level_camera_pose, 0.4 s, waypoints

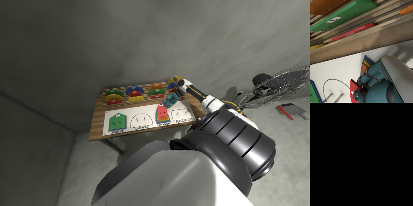R 52 646 445, -82 20 -53, -3 92 40, 0, tips 16 40 124, 21 54 125, 3 51 125, -13 49 121, -28 49 109. Base. Head -37 55. Camera 727, 0 82 57, 100 0 0
R513661361418520447497592540000t500500500i500500500m500500500r500500500l500500500 B500500500 E500500

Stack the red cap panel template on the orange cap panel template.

R513663361417522449493586550000t499538478i498474486m502484490r500499499
